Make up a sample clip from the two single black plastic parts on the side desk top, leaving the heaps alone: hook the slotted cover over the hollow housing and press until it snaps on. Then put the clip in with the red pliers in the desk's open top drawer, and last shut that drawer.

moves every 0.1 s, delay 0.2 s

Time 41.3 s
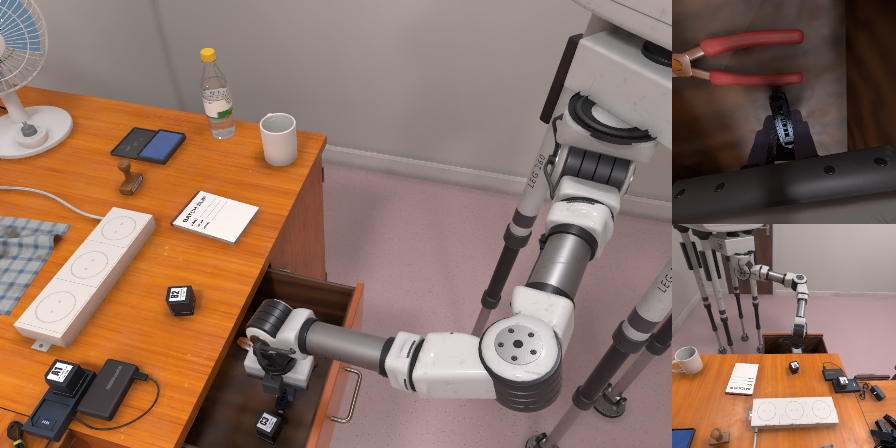C546 R477725354500600500597500474019e558640323

hold
R500501500500500500510
R500500500500500500514
R500499500
hold
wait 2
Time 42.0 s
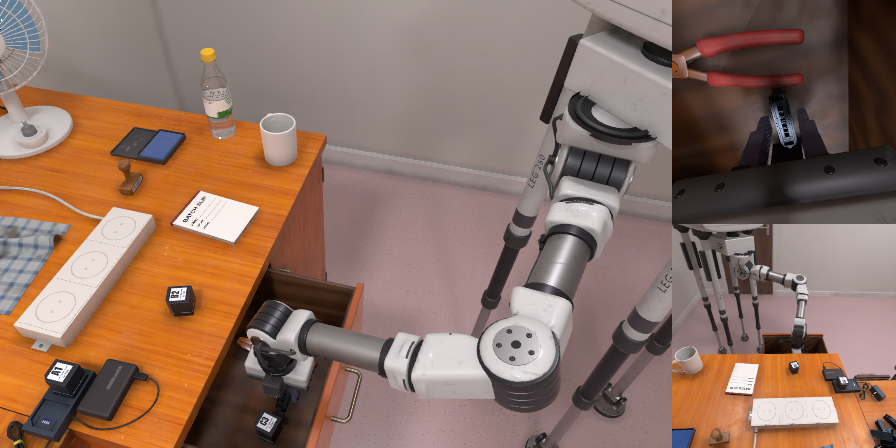C546 R477725354500600500597500474033e558640323

hold
R500495500
R500488500
R500477500
R500466499
R500454499
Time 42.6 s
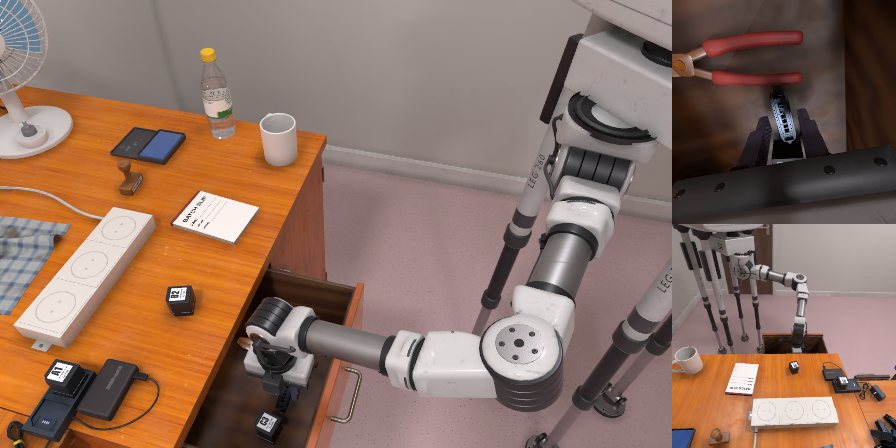C546 R477721354500600500597500474033e558637322

R500447500
R502443500
R506444499501500501493
R517451496502500504500
R530461492503500508485
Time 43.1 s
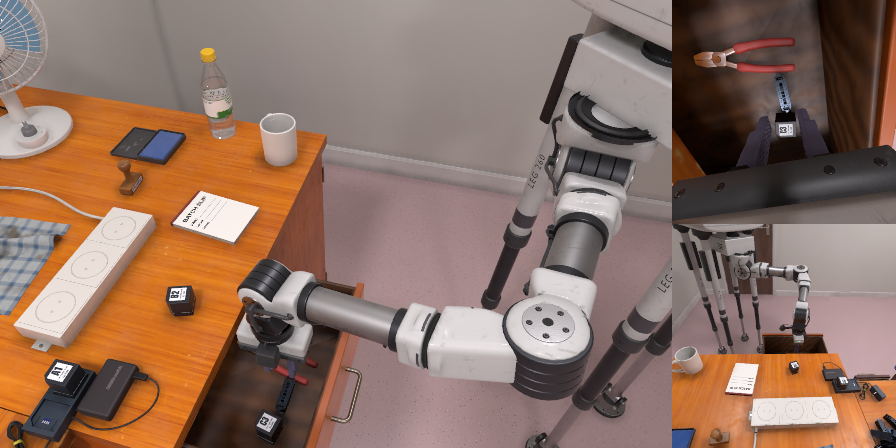C546 R478695354499600500596501474033e562623320

R543476489503500511500
R550489488504500513491
R552498488504500513500
R552501488505500514496e586519492
R549508489505500515500
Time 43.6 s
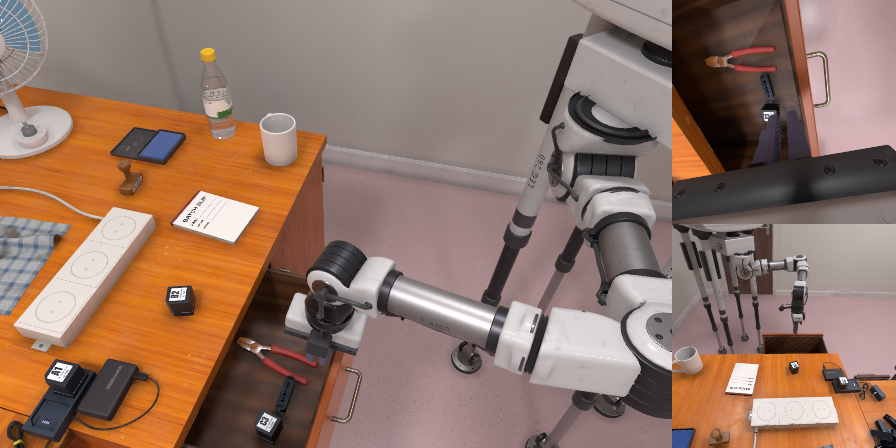C546 R499683349480598505594520474010e594619311

R544517490506500517495
R532529493506500518500
R521538495506500519500
R511545498505500519500
R505548500505500518500
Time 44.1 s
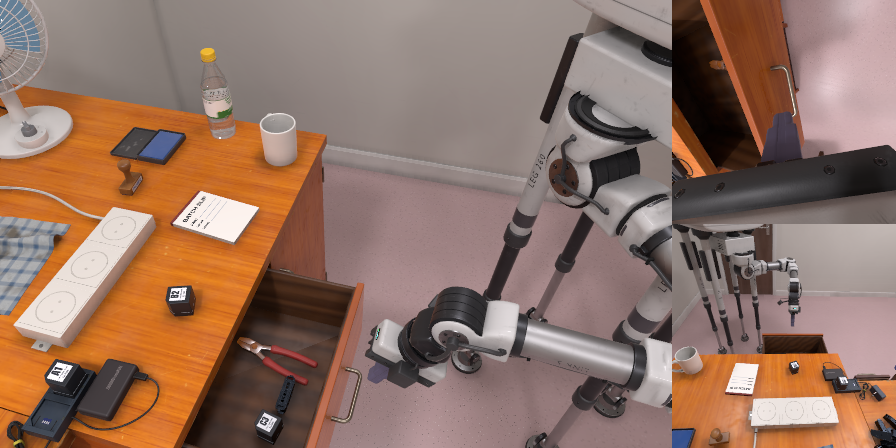C546 R518694344452587514584550477000e635639317

R498544502504500516500
R493535502503500513500
R490520503502500507500e502526511
R490509503e494515502
R493502502e494507499
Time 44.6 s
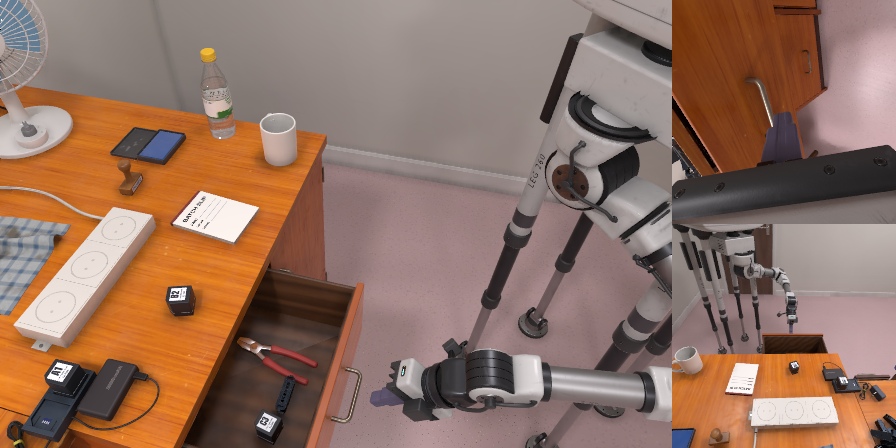C546 R517713345432571519568570481000e647660329

R497500500500500500500e498501499
hold
R500500500
hold
R498500501
R493500502
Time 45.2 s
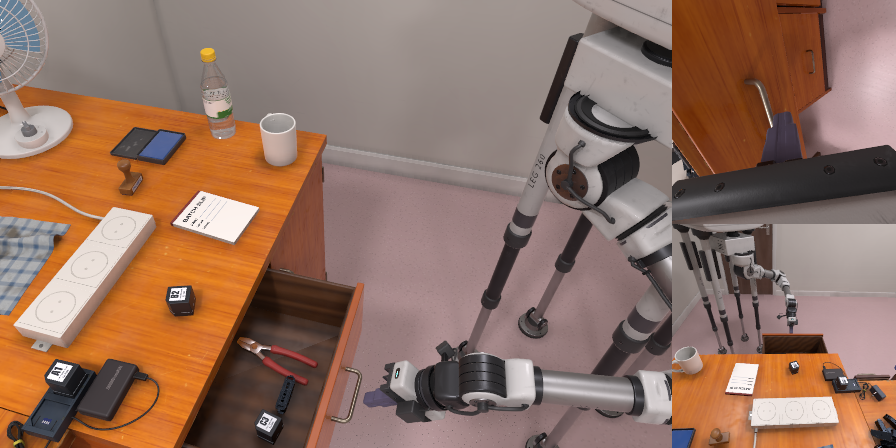C546 R515713345432571519568571481000e645661328

R487500504
R482500505
R475500507
R464500510
R456501512
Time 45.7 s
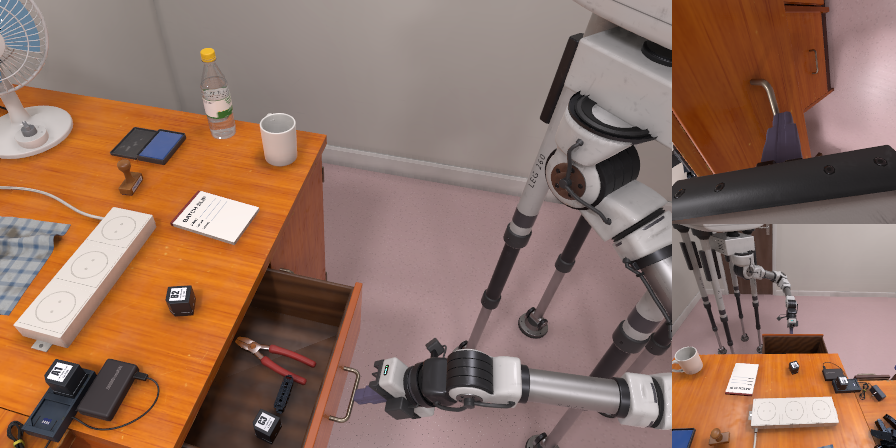C546 R509713347432571519569570481000e638664326

R453501513
R452501513
R452501513
R452501513
R453501512e451510502
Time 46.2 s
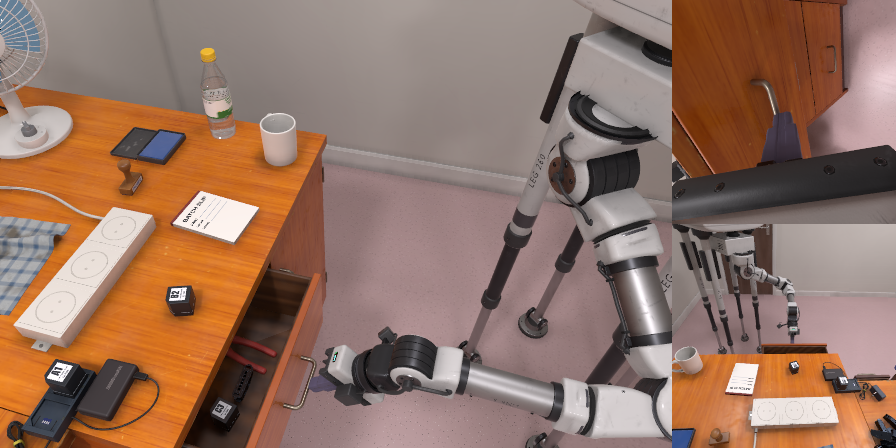C546 R486713354432571519569570481000e614670322

R456501512
R462501510
R471501507
R478502505
R483502503
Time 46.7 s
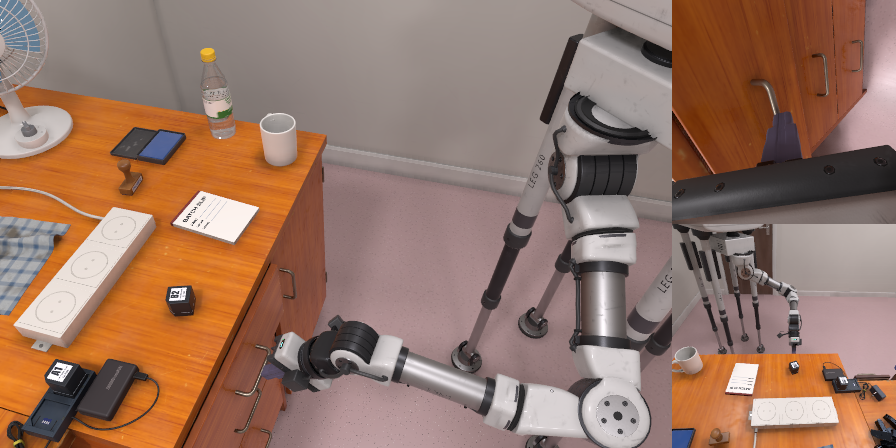C546 R466713359432571519568570481000e593672322

R485502503
R486502503
R487502502
R490502501
hold
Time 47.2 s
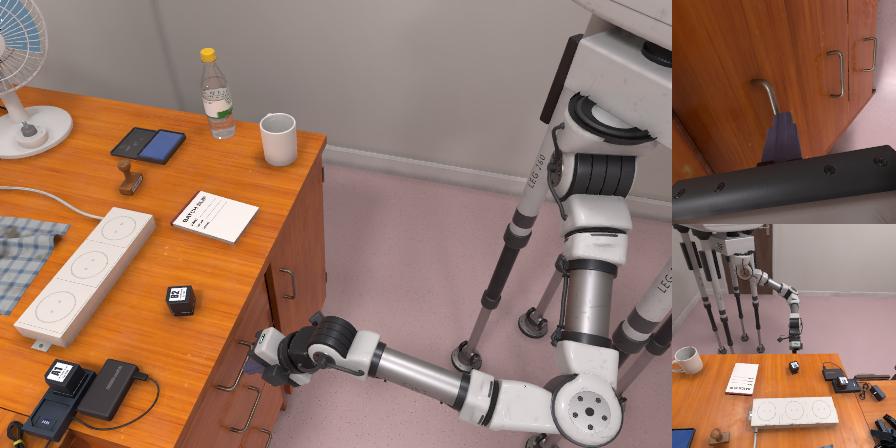C546 R459713361432571519568571481000e586672323

hold
R494502500
R492502501
hold
hold
R496502500
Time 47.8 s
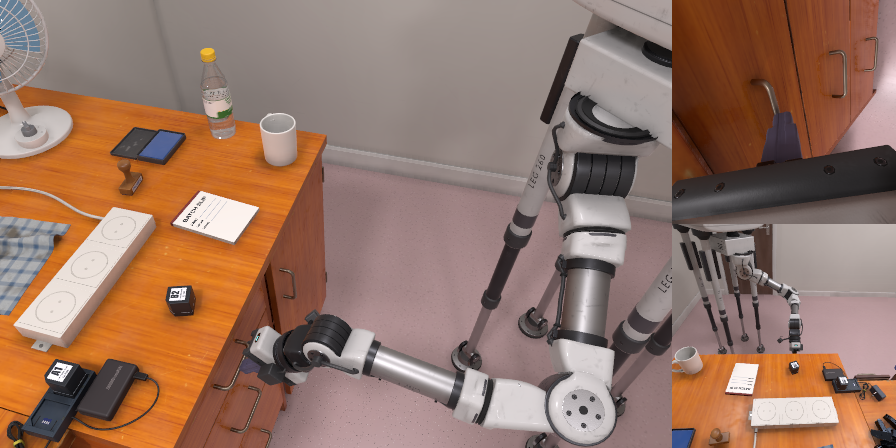C546 R459713361433571519569570481000e585672323

R501501498500500501510
R510499496500500501509
R521495493500500501535
R530486491
R533479490500500500540
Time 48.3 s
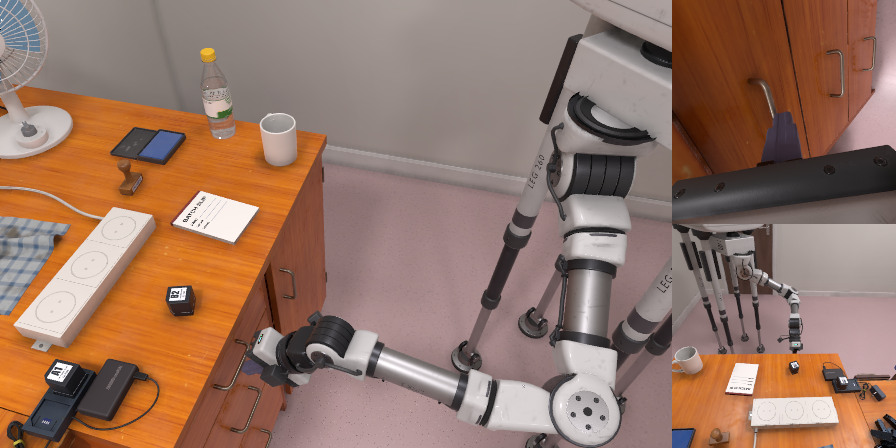C546 R461713360432571519569570481000e586672323

R530478491500500500540
R525481494500500500539
R517487496
R510492497
R505496498
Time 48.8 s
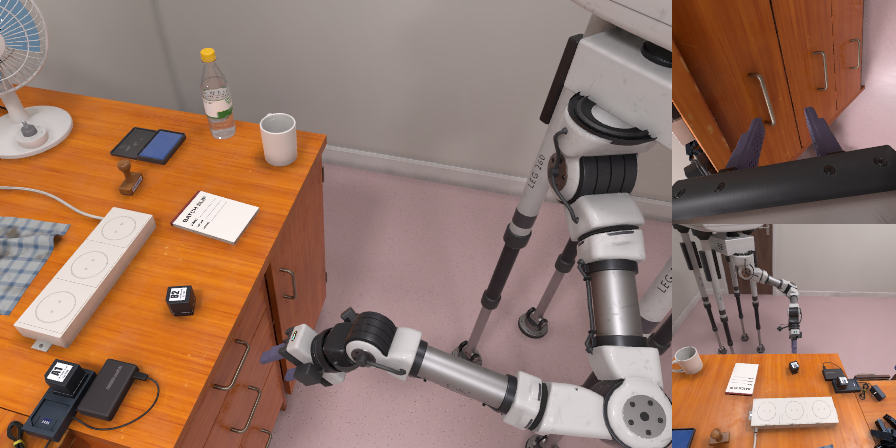C546 R476703356432571518568571481060e603668319

hold
hold
hold
hold
hold
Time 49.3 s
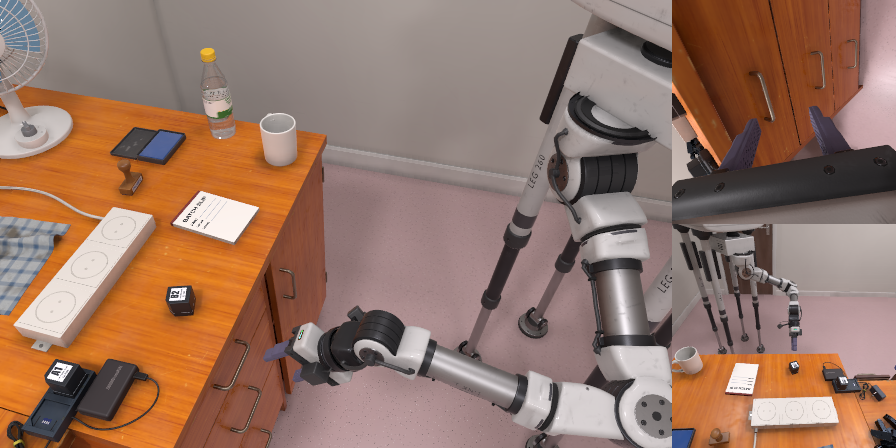C546 R477702356432571519568571481060e604667319

hold
hold
hold
hold
hold
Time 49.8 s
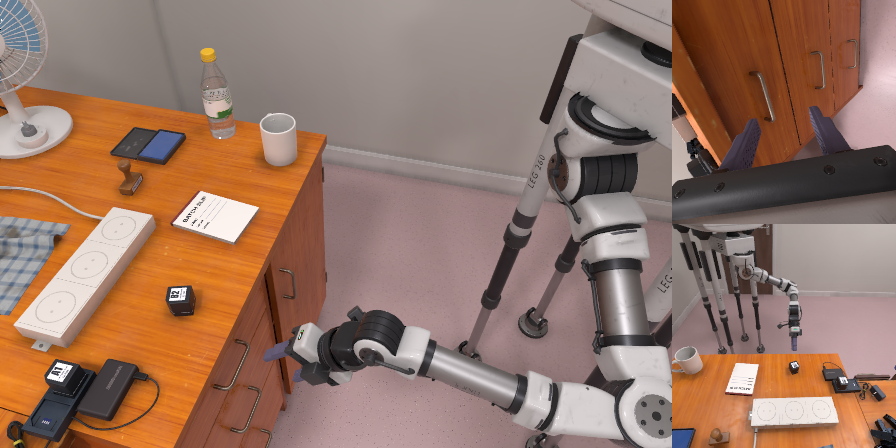C546 R477702356432571519568571481060e604667319

done
